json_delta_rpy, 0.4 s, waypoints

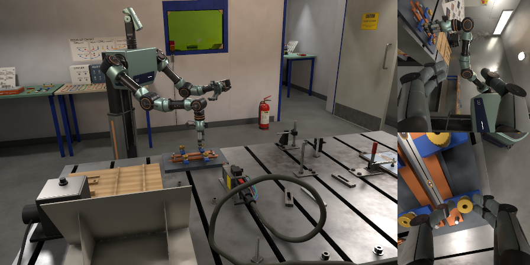R 641 -196 71, 0 0 -100, -39 92 0, 32, tips 0 -25 145, 12 24 146, -12 24 147. L 546 144 295, -6 -100 -4, -7 -3 100, 64, tips 0 41 146, 12 -40 147, -12 -40 147. Base. Camera 1370 -1574 707, -44 83 -34, 89 46 -4

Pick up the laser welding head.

{"right": {"position": {"x": 2.0, "y": 1.6, "z": 0.8}, "rotation": {"roll": 0.1, "pitch": 0.1, "yaw": 52.1}, "thumb": {"thumb_x": 0.0, "thumb_y": 0.1, "thumb_z": 0.0}, "index": {"index_x": 0.0, "index_y": 0.1, "index_z": -0.1}, "middle": {"middle_x": 0.0, "middle_y": -0.3, "middle_z": -0.1}}, "left": {"position": {"x": 0.0, "y": 0.1, "z": 0.0}, "thumb": {"thumb_x": 0.0, "thumb_y": -0.6, "thumb_z": -0.4}, "index": {"index_x": 0.0, "index_y": 0.3, "index_z": 0.1}, "middle": {"middle_x": 0.0, "middle_y": 0.3, "middle_z": 0.1}}, "base": {"forward": -0.1, "left": -0.1, "turn_left": 0.0}}
